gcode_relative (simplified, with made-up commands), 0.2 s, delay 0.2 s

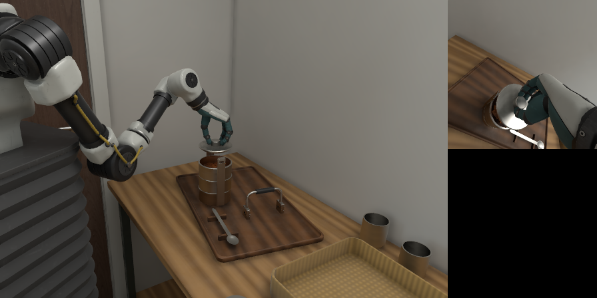R 514 -309 1024, 0 0 -100, 72 -69 0, 25, tips 15 27 124, 21 67 125, 4 66 125, -13 61 122, -28 63 109. Base. Camera -469 -818 1434, 84 41 -37, 45 -89 2

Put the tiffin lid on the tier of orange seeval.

G91 G1 X-0.2 Y0.6 Z-20.1 A0.0 B0.0 C0.0 S10.2
